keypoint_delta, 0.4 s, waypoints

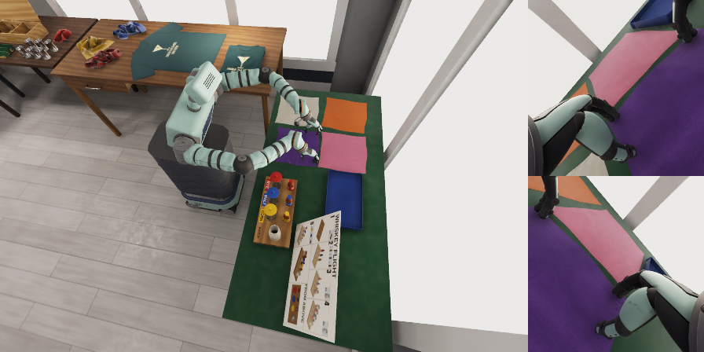R 174 1112 713, -7 100 1, 98 7 -19, 52, tips 12 7 105, 18 70 105, 4 73 106. L 211 1113 901, -7 100 1, -98 -7 20, 51, tips 13 -8 104, 18 -70 105, 3 -74 105. Base. Camera 1129, -5 87 49, 100 6 0

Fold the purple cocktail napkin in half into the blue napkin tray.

R442489510523506495515495498t500500499i500501500m500499499 L444490512511504497521495497t500501500i500499500m500502500 B500500500
